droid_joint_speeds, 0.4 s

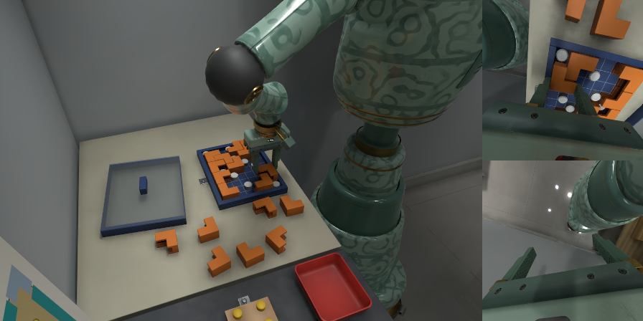R joints -2 60 -54 120 68 -86 80, 131 -282 784, -26 4 -96, 3 100 3, 110. L joints 34 67 -93 122 51 -69 61, 198 295 796, 0 0 -100, 53 85 0, 45. Torso joints 424. Base. Camera -202 898 1410, 48 -60 -64, -78 -63 0

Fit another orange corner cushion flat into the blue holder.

[0.00, 0.00, 0.00, 0.00, 0.00, 0.00, 0.00, 0.00, -0.02, -0.03, 0.00, -0.07, -0.03, 0.05, -0.03, 0.45, 0.000, 0.000, 0.000, 0.000]
